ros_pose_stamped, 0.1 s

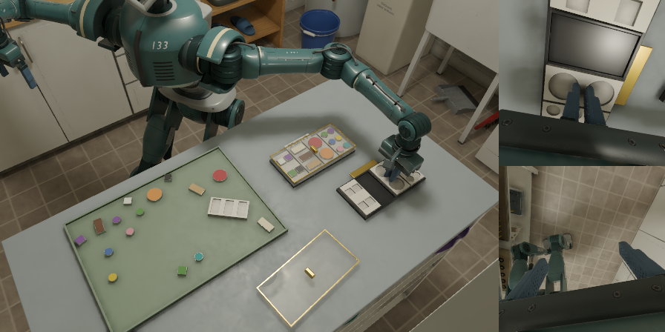R 310 -367 170, 0 0 -100, 0 -100 0, 110. L 22 753 30, 0 0 -100, -47 -88 0, 9. Base. Camera 812 702 958, -54 -28 -79, -47 88 0
right_pose: {position: {x: 0.3104, y: -0.3668, z: 0.1699}, orientation: {x: -1.000, y: 0.000, z: 0.000, w: 0.000}}
right_gripper: {position: 0.1100}
left_pose: {position: {x: 0.0218, y: 0.7527, z: 0.0298}, orientation: {x: 0.970, y: -0.245, z: 0.001, w: 0.001}}
left_gripper: {position: 0.0086}
base: {forward: 0.0000, left: 0.0000, turn_left: 0.000}

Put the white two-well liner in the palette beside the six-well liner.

right_pose: {position: {x: 0.3104, y: -0.3666, z: 0.1700}, orientation: {x: -1.000, y: 0.000, z: 0.000, w: 0.000}}
left_pose: {position: {x: 0.0218, y: 0.7528, z: 0.0296}, orientation: {x: 0.970, y: -0.245, z: 0.001, w: 0.000}}
left_gripper: {position: 0.0236}
base: {forward: -0.0001, left: 0.0000, turn_left: 0.000}
